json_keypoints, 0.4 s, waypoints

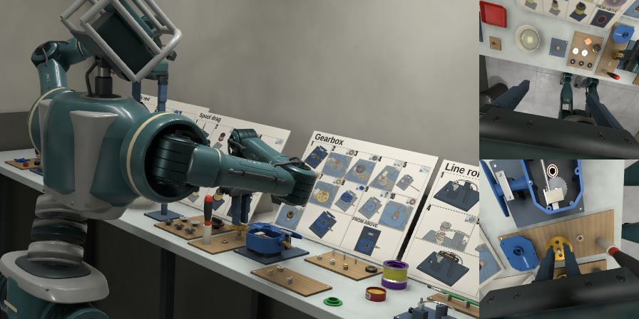R 443 5 861, 1 0 -100, -100 -2 -1, 19. L 330 276 1131, 0 0 -100, 0 -100 0, 110. Base. Camera -811 -1435 1416, 64 74 -20, 76 -64 5
{"right": {"points": [442.6, 5.1, 981.4, 462.7, 5.9, 861.5, 424.0, 5.1, 861.3]}, "left": {"points": [330.5, 275.9, 1251.2, 330.4, 210.8, 1131.2, 330.5, 340.8, 1131.2]}, "base": [0.0, 0.0, 0.000]}

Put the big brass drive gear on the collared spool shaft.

{"right": {"points": [442.6, 5.0, 977.4, 462.7, 5.9, 857.5, 424.0, 5.1, 857.3]}, "left": {"points": [330.5, 275.8, 1251.2, 330.4, 210.8, 1131.2, 330.5, 340.8, 1131.2]}}
